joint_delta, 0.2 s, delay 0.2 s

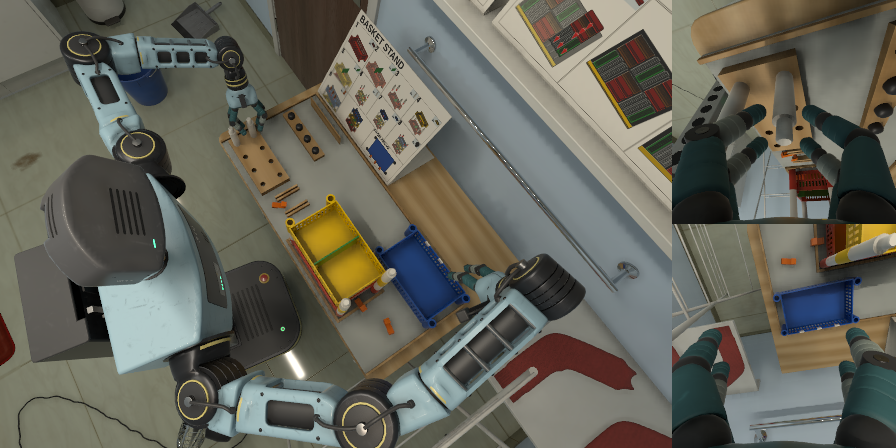R joints 114 33 -93 52 -80 110 110, 574 -286 369, 0 0 -100, 0 100 0, 112, tips 19 -66 131, 19 66 131, -19 66 131, -19 -66 131. L joints 77 106 -94 112 -70 75 -5, 312 423 102, -4 -37 -93, 100 -10 0, 32, tips 18 24 131, 19 -24 131, -19 -24 131, -19 24 131. Torso joints 755. Base. Camera 271 -231 1066, 16 27 -95, 92 -39 4

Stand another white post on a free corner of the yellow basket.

Ri500500500m500500500 L500501500504499499503494t500494499i500504500m500504500r500496500 B500500500
